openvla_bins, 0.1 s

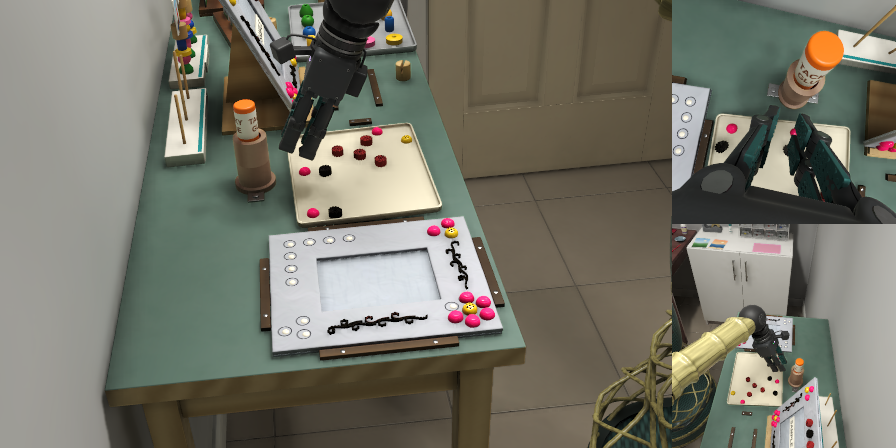R -49 -122 1218, -35 75 56, 5 -58 81, 23. Camera 1510, -6 -81 -58

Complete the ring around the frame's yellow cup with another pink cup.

123 129 138 129 119 122 53
